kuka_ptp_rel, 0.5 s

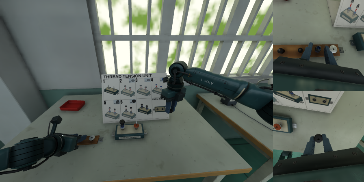R joints 94 36 -82 87 -87 101 -154, 509 -180 138, 0 0 -100, 44 -90 0, 24. L joints 79 82 -101 137 -153 51 70, 435 272 35, 73 -12 -67, -17 -99 0, 37. Torso joints 341. Base. Camera 121 -1 448, 89 -1 -46, -1 -100 0

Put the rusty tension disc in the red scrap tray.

R: GRIP(15.5)
L: PTP_REL {A1 5.39, A2 0.00, A3 5.34, A4 2.58, A5 11.62, A6 5.57, A7 -5.16}
